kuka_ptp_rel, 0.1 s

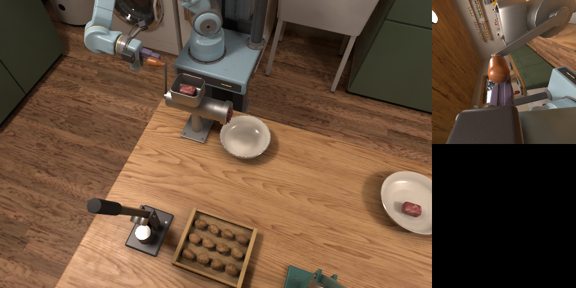R joints 61 28 41 118 21 106 -80, 426 -21 248, -1 99 -13, 0 -13 -99, 0. Torso joints 532. Base. Camera 1071 413 959, -50 -18 -85, -35 94 0

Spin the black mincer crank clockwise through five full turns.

PTP_REL {A1 -2.80, A2 2.12, A3 -0.70, A4 -4.35, A5 0.50, A6 -0.55, A7 2.67}
